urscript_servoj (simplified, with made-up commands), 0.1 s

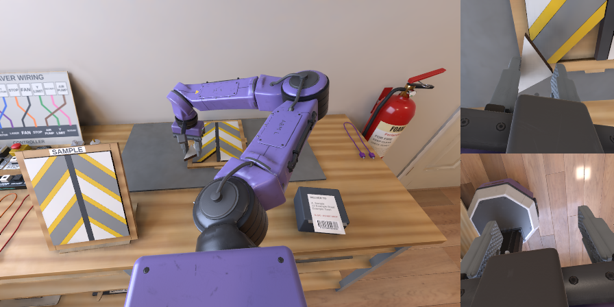R joints 169 -16 -18 130 40 -55 -19, 377 -312 146, 0 0 -100, 0 -100 0, 94. L joints 112 44 -95 113 105 -89 -56, -41 626 71, 0 0 -100, 96 -27 0, 39. Torso joints 634. Base. Head 86 45. Camera 56 81 592, 5 71 -71, 100 -7 0
right: servoj([2.9583, -0.2744, -0.3187, 2.2678, 0.6896, -0.9648, -0.3257])
right: rq_move(0)
left: servoj([1.9555, 0.7662, -1.6645, 1.9737, 1.8383, -1.5520, -0.9722])
left: rq_move(149)
set_torso([0.634])
set_base([0.000, 0.000, 0.0000])
set_head([1.5002, 0.7853])

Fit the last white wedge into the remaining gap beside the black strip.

right: servoj([2.9577, -0.2734, -0.3192, 2.2673, 0.6897, -0.9654, -0.3259])
left: servoj([1.9089, 0.6308, -1.5855, 2.0221, 1.8500, -1.5304, -1.2384])
left: rq_move(154)
set_base([0.000, 0.000, 0.0003])
